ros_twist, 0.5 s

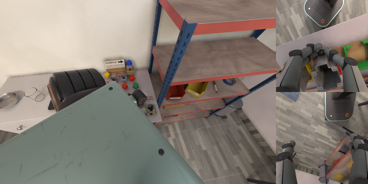R 180 -256 99, 1 0 -100, 0 100 0, 126, tips 0 -75 146, 12 74 147, -12 74 147. L 269 252 41, -8 -13 -99, -61 79 -6, 8, tips 0 13 145, 12 -7 145, -12 -17 147. Base. Head 51 57. Camera 94 54 795, 34 42 -84, 78 -63 0

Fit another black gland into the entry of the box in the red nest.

right_twist: {linear: {x: 0.000, y: 0.000, z: 0.000}, angular: {x: 0.00, y: 0.00, z: 0.00}}
right_gripper: {position: 0.126}
right_thumb: {thumb_x: 0.000, thumb_y: 0.000, thumb_z: 0.000}
right_index: {index_x: 0.000, index_y: 0.000, index_z: 0.000}
right_middle: {middle_x: 0.000, middle_y: 0.000, middle_z: 0.000}
left_twist: {linear: {x: 0.000, y: 0.000, z: 0.000}, angular: {x: 0.00, y: 0.00, z: -0.02}}
left_gripper: {position: 0.027}
left_thumb: {thumb_x: 0.000, thumb_y: 0.028, thumb_z: 0.004}
left_index: {index_x: 0.000, index_y: -0.027, index_z: 0.004}
left_middle: {middle_x: 0.000, middle_y: -0.026, middle_z: 0.002}
cmd_vel: {linear: {x: 0.000, y: 0.000}, angular: {z: 0.000}}
head: {pan: 0.00, tilt: 0.00}
